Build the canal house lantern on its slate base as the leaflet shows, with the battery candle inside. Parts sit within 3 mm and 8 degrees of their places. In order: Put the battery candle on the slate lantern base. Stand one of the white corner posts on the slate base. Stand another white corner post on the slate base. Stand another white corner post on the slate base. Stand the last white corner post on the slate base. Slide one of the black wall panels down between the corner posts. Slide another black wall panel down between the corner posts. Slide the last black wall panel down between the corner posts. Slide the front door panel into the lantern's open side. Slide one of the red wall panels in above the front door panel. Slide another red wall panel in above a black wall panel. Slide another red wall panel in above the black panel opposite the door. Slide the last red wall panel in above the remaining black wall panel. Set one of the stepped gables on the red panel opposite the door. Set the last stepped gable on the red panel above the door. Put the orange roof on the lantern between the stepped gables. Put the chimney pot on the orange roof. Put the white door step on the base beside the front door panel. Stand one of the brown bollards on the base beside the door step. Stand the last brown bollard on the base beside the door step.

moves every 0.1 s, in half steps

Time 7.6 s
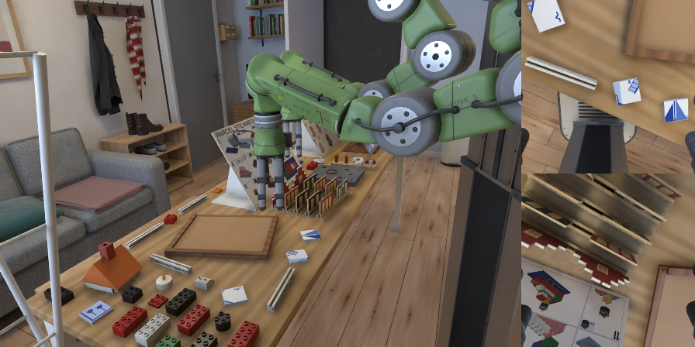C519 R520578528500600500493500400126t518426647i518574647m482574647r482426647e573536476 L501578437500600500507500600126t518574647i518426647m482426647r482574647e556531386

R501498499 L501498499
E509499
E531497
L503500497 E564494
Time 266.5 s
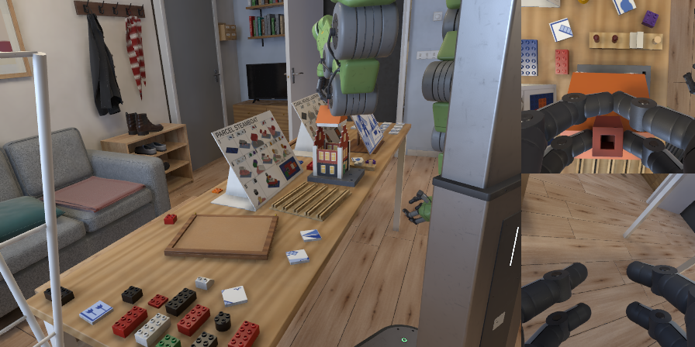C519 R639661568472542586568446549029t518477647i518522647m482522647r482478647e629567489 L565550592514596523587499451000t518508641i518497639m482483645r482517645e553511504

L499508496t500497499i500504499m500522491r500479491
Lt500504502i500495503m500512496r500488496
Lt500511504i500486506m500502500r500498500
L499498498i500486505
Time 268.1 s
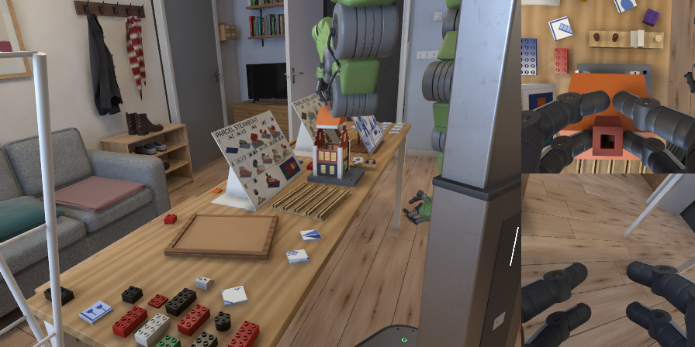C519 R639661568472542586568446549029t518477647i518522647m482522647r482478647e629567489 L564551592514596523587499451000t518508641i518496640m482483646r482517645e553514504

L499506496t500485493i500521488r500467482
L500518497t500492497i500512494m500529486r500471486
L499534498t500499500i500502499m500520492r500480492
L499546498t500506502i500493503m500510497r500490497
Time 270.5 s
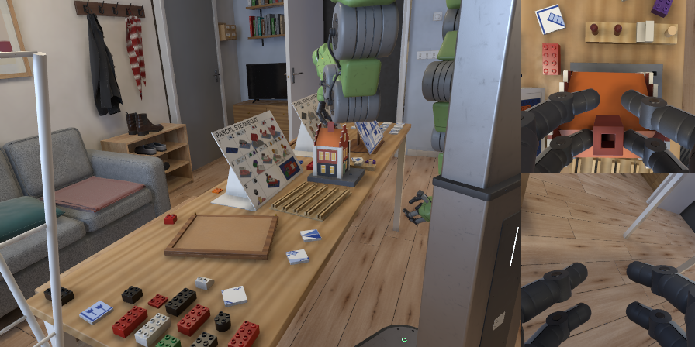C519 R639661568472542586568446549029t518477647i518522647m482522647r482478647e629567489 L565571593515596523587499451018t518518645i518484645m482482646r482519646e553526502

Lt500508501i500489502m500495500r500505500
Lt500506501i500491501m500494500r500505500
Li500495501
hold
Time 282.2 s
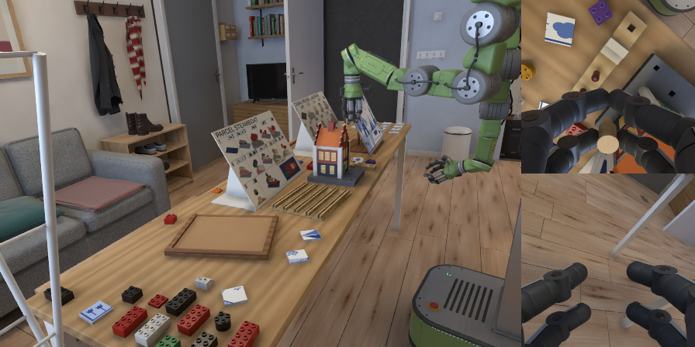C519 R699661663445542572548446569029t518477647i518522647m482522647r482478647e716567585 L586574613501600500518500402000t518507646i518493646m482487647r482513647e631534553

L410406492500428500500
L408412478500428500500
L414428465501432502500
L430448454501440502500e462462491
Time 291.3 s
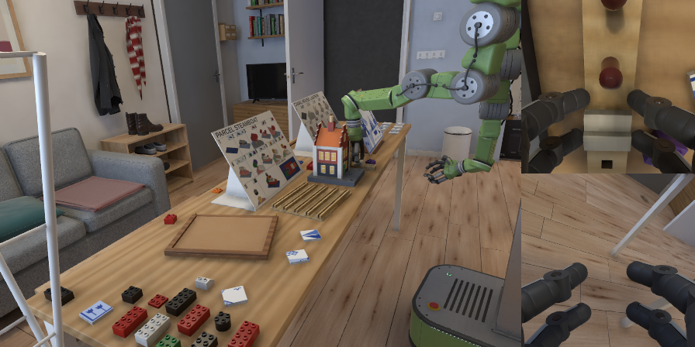C519 R699661663445542572548446569029t518477647i518522647m482522647r482478647e716567585 L594621613507600497548500587030t518523646i518477646m482473647r482527647e632537554

Lm500503500e503544495
Lt500501500r500497500
hold
Lm500504499
L500492500r500496499
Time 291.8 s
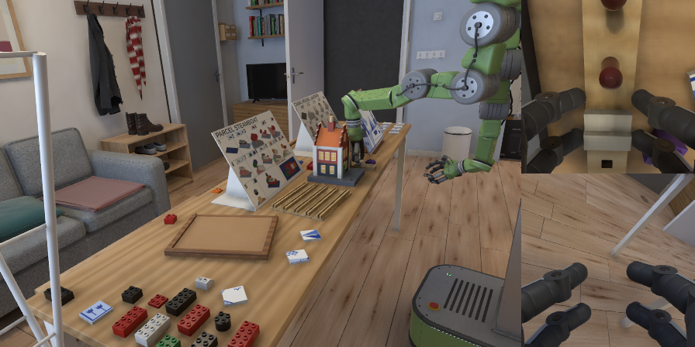C519 R699661663445542572548446569029t518477647i518522647m482522647r482478647e716567585 L594621613507600497548500587034t518525647i518475647m482474647r482527647e632537554

L499478498
L504466501500504500500m500504499r500495499
L509460503500508500500
L522460512501522502500m500505499
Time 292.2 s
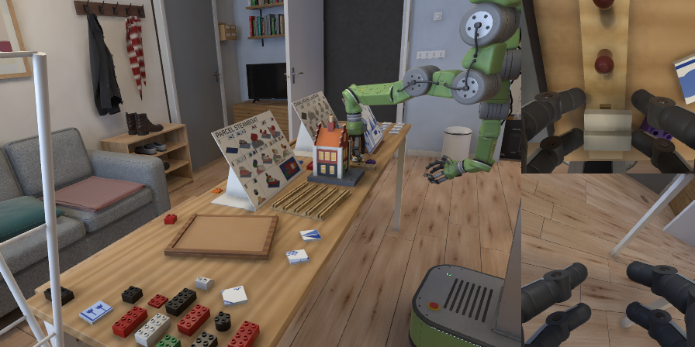C519 R698661663445542572548446569029t518477647i518522647m482522647r482478647e716567585 L595614614506600496553500585034t518525647i518475647m482474647r482526647e632535554

L542466523502542506500r500495499
L556470525502562508500
L558468520500578508500r500494499
L554468507498586509500m500506499r500494498
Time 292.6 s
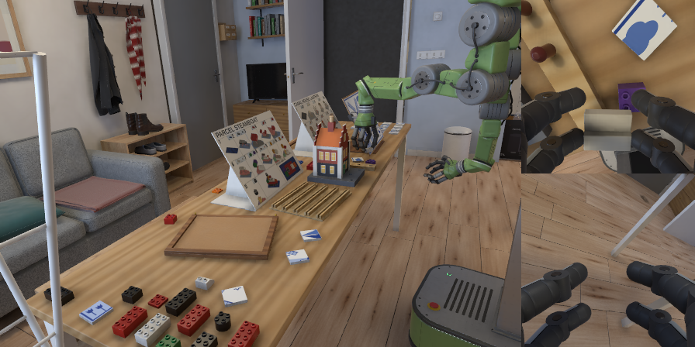C519 R699661663445542572548446569029t518477647i518522647m482522647r482478647e716567585 L606607619498600496587503550034t518525647i518475647m482474647r482526647e639534553

L543472489497590509500
L527480471494590508500r500494498
L511486459492590509500
L498492452490590509500m500507498
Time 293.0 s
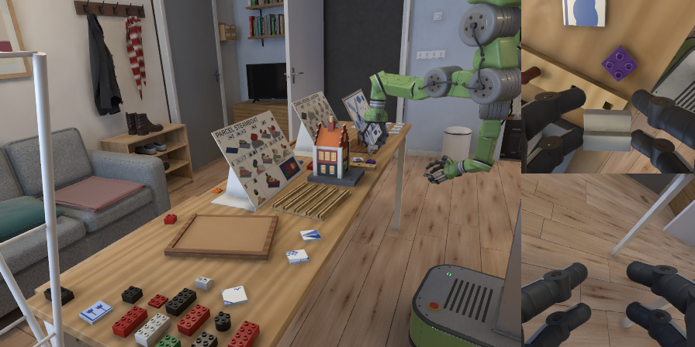C519 R699661663445542572548446569029t518477647i518522647m482522647r482478647e716567585 L610603612488599496598511484034t518525647i518475647m482473647r482526646e646536545

L489498449486588508500r500494499
L482502447484588509500
L478506446482590510500m500507498r500493499
L471508446480588510500m500507498
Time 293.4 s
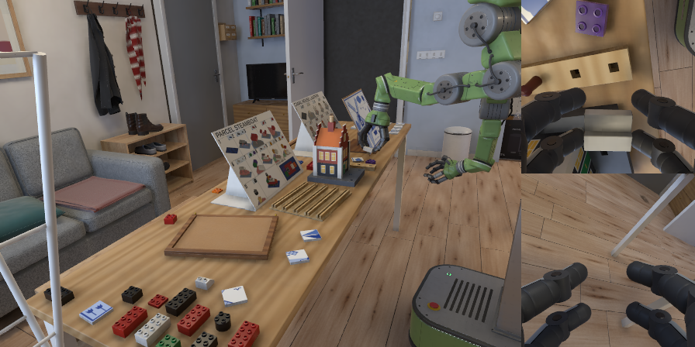C519 R699661663445542572548446569029t518477647i518522647m482522647r482478647e716567585 L606604601478598496566511426034t518525647i518475647m482474647r482526647e650540535

L467510445478588511500
L462512444476588509500m500507498r500492498
L459516446474586510500
L454520445472586511500
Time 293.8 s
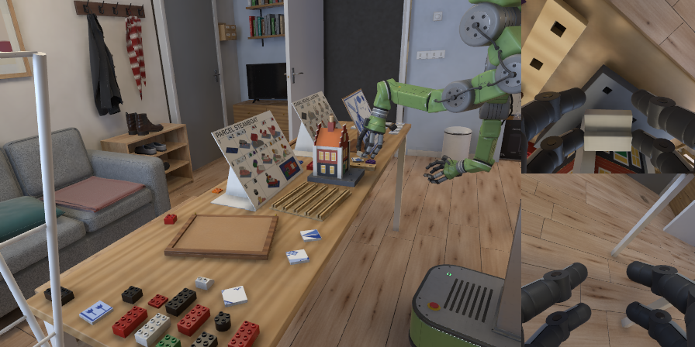C519 R699661663445542572548446569029t518477647i518522647m482522647r482478647e716567585 L597607590469595496507498400034t518525647i518475647m482474646r482526647e653545526

L447522443469584509500
L447522447471574509500m500508498r500491498
L451522454475558507500
L463522467483540505500
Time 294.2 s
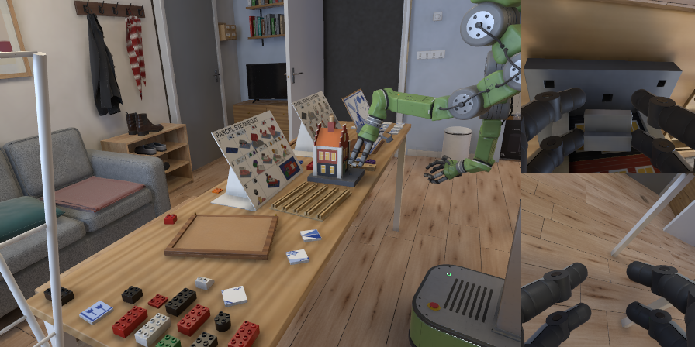C519 R699661663445542572548446569029t518477647i518522647m482522647r482478647e716567585 L585612579462592495460478411034t518525647i518475647m482474646r482526647e655549520

L481522485491520505500
L494516495497508503500
L500508500
Lr500491497
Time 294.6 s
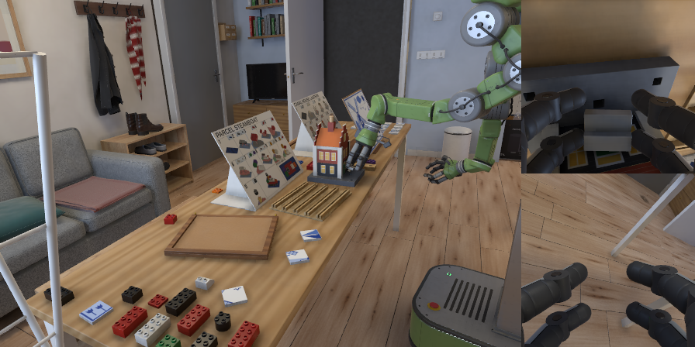C519 R699661663445542572548446569029t518477647i518522647m482522647r482478647e716567585 L584615578460592495455476414034t518525647i518475647m482474646r482526647e655551520

Lm500509498r500490497
hold
hold
L502504501499498498500
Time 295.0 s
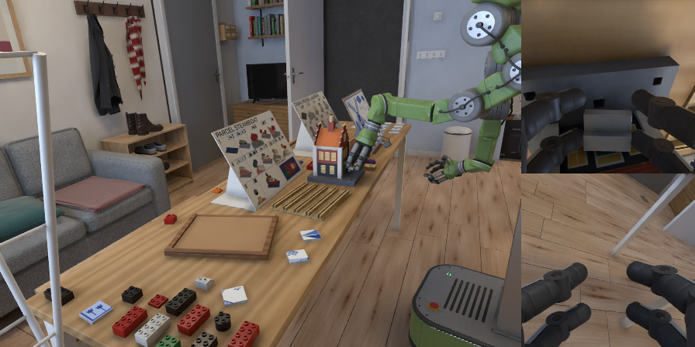C519 R699661663445542572548446569029t518477647i518522647m482522647r482478647e716567585 L584615578460592495455476414034t518525647i518475647m482474647r482526646e655551520

L505508503496494495500
L507510502496494495500
L504512501497498497500m500510498
L502510499
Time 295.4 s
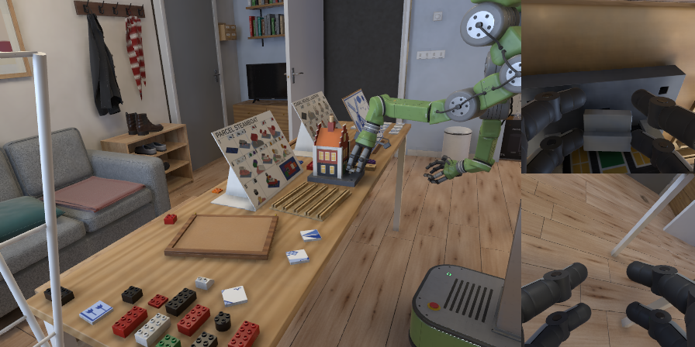C519 R699661663445542572548446569029t518477647i518522647m482522647r482478647e716567585 L585617578463593492456475414034t518525647i518475647m482474647r482526646e653551522

L504506501r500490498
L506504500
hold
L504502499501500498500m500511498
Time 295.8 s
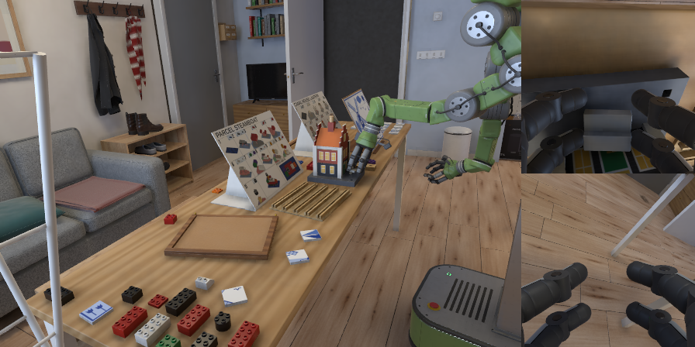C519 R699661663445542572548446569029t518477647i518522647m482522647r482478647e716567585 L585618579463593492456475413033t518525647i518476646m482474647r482526647e653551522

L504500499502500493500
L499498498505500488500
L496496499507500481500
L493496498508500477500m500511497r500489497
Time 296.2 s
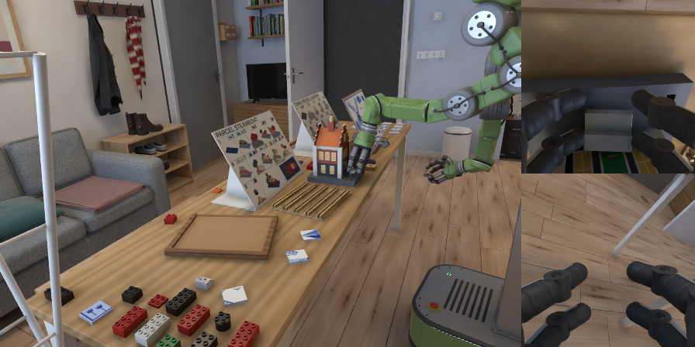C519 R699661663445542572548446569029t518477647i518522647m482522647r482478647e716567585 L585618579474596495454483413034t518525647i518475647m482475647r482526647e652550523

L493496498507500475500
L493498498507500475500
L493500496507500475500
L493502498505500482500
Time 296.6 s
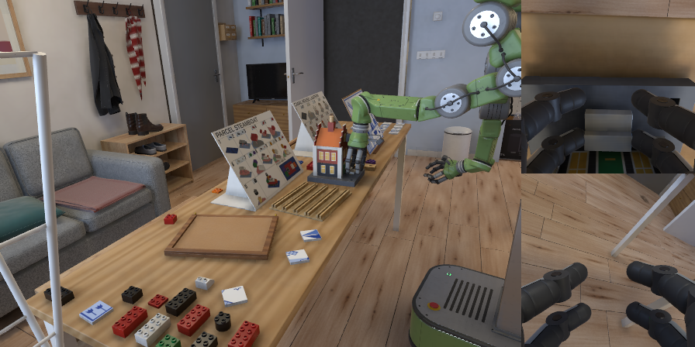C519 R698661663445542572548446569029t518477647i518522647m482522647r482478647e716567585 L584618578492600501452496412034t518525647i518475647m482475647r482526647e647548526

L495504497503500489500r500488497
L499506498502500493500m500511496
L499504498
L499504498
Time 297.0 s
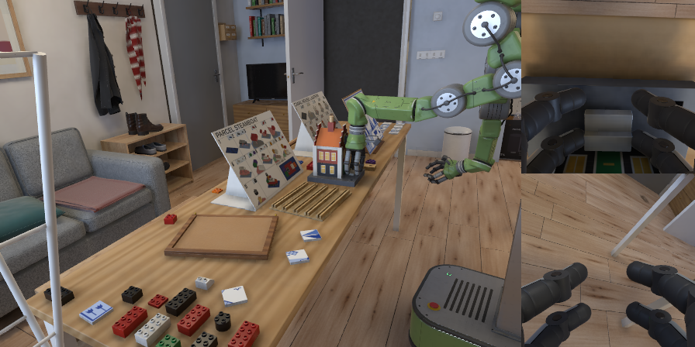C519 R698661663445542572548446569029t518477647i518522647m482522647r482478647e716567585 L583619578496600502452500412034t518525647i518475647m482475646r482526647e644548528

hold
Lr500487496
hold
hold
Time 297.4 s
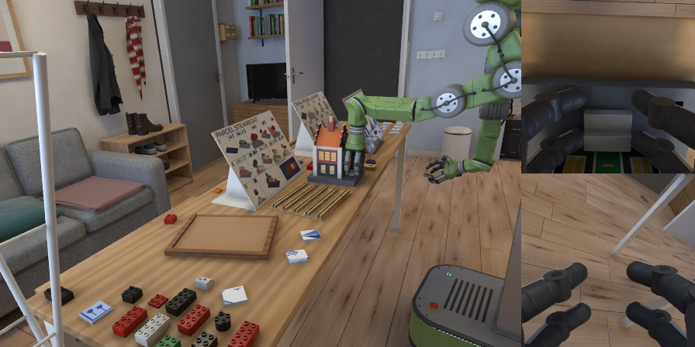C519 R698661663445542572548446569029t518477647i518522647m482522647r482478647e716567585 L583620578496600502452499412034t518525647i518475647m482474646r482525646e644548528

Lt500501500m500510497r500488497
L501500498t500506500i500494500m500505498r500495498
Lt500509500i500491500m500500498r500499498
Lm500499498r500501498
Lm500498499r500502499
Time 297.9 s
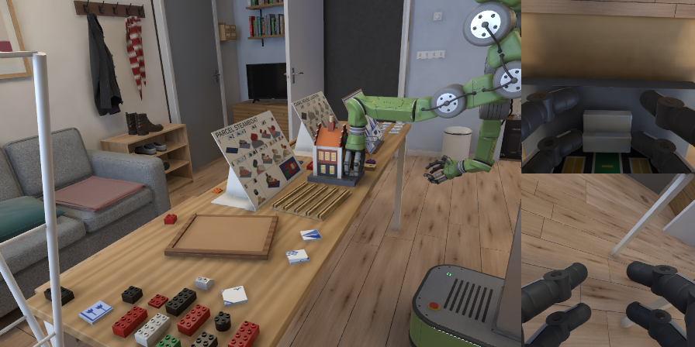C519 R699661663445542572548446569029t518477647i518522647m482522647r482478647e716567585 L583620578496600502452499412049t518533647i518468647m482472645r482526645e644548527

Lm500497500r500503500e499514502
Lm500496501r500504500
L500498500m500495501r500506501
Lm500496501
